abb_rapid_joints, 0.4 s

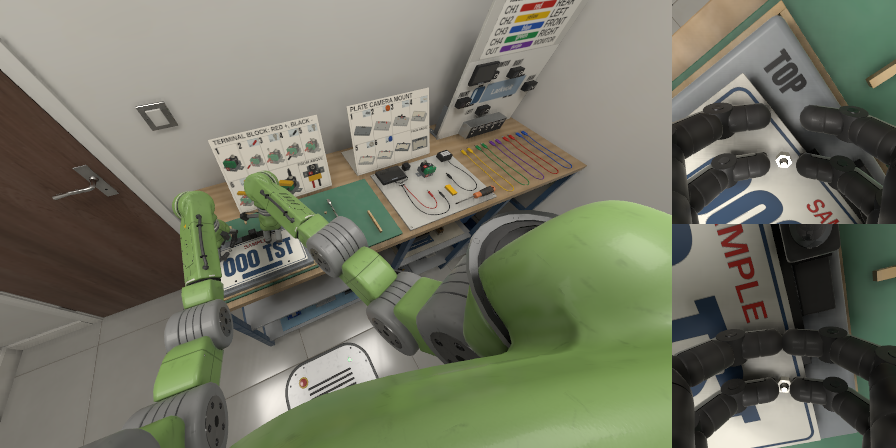R joints -20 22 58 7 35 -101 63, 590 9 53, 2 8 -100, 98 -21 0, 0, tips 19 -8 129, 18 6 129, -18 11 130, -18 -12 130. L joints -3 14 39 50 39 -124 -171, 596 184 55, 6 7 -100, 80 -60 0, 17, tips 18 17 130, 18 -16 131, -18 -17 130, -18 17 130. Torso joints 784. Base. Camera 100 -27 760, 52 -22 -82, -39 -92 0
T_ROB_R: MoveAbsJ [-20.3,21.6,57.8,7.3,35.4,-101.4,63.3], vmax, fine, tool0;
T_ROB_R: g_MoveTo 0.0;
T_ROB_R: Set_thumb [18.6,-7.5,129.4];
T_ROB_R: Set_index [18.4,6.3,129.3];
T_ROB_R: Set_middle [-18.4,11.1,129.7];
T_ROB_R: Set_ring [-18.4,-11.5,129.6];
T_ROB_L: MoveAbsJ [-3.5,13.6,39.1,50.2,39.3,-124.1,-171.1], vmax, fine, tool0;
T_ROB_L: g_MoveTo 17.0;
T_ROB_L: Set_thumb [18.4,16.9,130.3];
T_ROB_L: Set_index [18.4,-16.1,131.0];
T_ROB_L: Set_middle [-18.4,-16.8,130.3];
T_ROB_L: Set_ring [-18.4,16.6,130.4];
Set_torso [784.2];
Set_base [0.0,0.0,0.0];

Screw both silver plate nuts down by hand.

T_ROB_R: MoveAbsJ [-20.4,22.4,60.7,0.8,29.2,-94.7,111.7], vmax, fine, tool0;
T_ROB_R: Set_thumb [18.6,-6.0,128.9];
T_ROB_R: Set_index [18.4,4.3,128.3];
T_ROB_R: Set_middle [-18.4,6.8,128.7];
T_ROB_R: Set_ring [-18.4,-7.4,128.6];
T_ROB_L: MoveAbsJ [-3.5,13.7,39.0,50.1,39.3,-124.0,-171.1], vmax, fine, tool0;
T_ROB_L: Set_thumb [18.4,16.0,131.1];
T_ROB_L: Set_index [18.4,-15.9,130.8];
T_ROB_L: Set_middle [-18.4,-17.5,131.1];
T_ROB_L: Set_ring [-18.4,16.5,130.7];
